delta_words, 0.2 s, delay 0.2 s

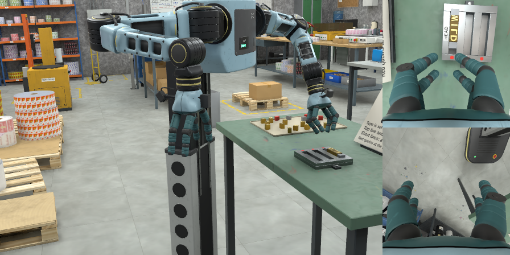R -13 299 1000, 0 100 0, 46 0 89, 112, tips 19 -66 131, 19 66 131, -19 66 131, -19 -66 131. L 476 419 1515, 13 91 -40, -96 1 -30, 29, tips 19 23 131, 19 -22 131, -19 -22 131, -19 22 131. Base. Camera 1369, -1 25 97, 100 4 0

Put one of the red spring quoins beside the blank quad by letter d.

R up 1 away 1 tipaway 0t500500500i500500500m500500500r500500500 L left 13 up 8 away 138 ccw 4 open 1t500500500i500500500m500500500r500500500 B500500500
